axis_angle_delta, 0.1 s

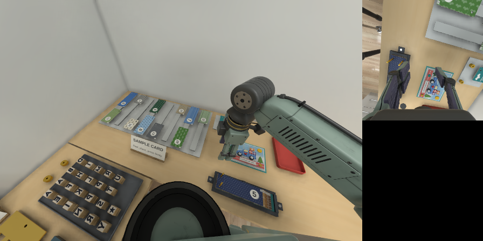R 454 -183 922, 0 0 -100, 99 -17 1, 60. Base. Head -4 48. Camera 235 -5 1333, 67 -5 -74, -7 -100 0

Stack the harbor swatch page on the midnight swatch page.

position: 0.0 0.0 0.0; rotation: 0.65 -0.75 -0.14 0.1
base: 2.6 -2.2 6.0
